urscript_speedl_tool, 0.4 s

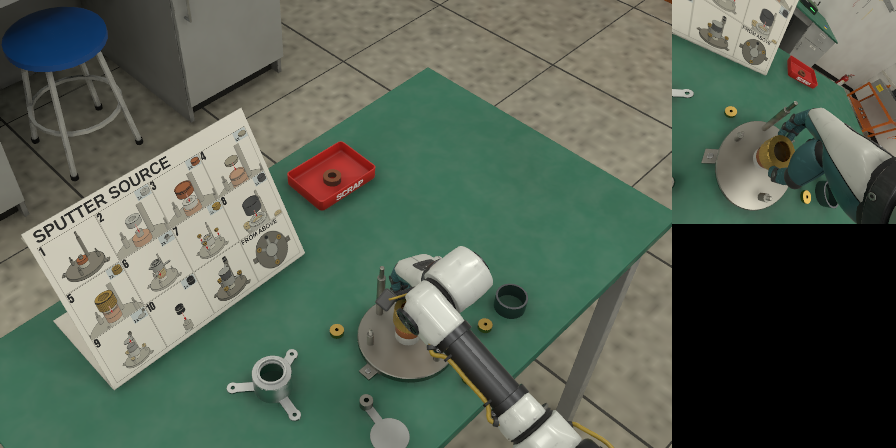R 114 1075 789, 0 100 0, -34 0 94, 48, tips 15 15 124, 24 78 125, 6 78 125, -10 43 56, -22 42 51. Base. Camera 1166, -1 74 67, 100 1 0

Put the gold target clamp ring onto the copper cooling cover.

speedl(in_tool([0.000, 0.001, 0.021, 0.00, 0.00, 0.00]), a=5)
rq_move(167)
set_thumb([0.000, 0.000, 0.000])
set_index([0.000, 0.000, 0.000])
set_middle([0.000, 0.000, 0.000])
set_ring([0.000, 0.000, 0.000])
set_little([0.000, 0.000, 0.000])
set_base([0.000, 0.000, 0.000])
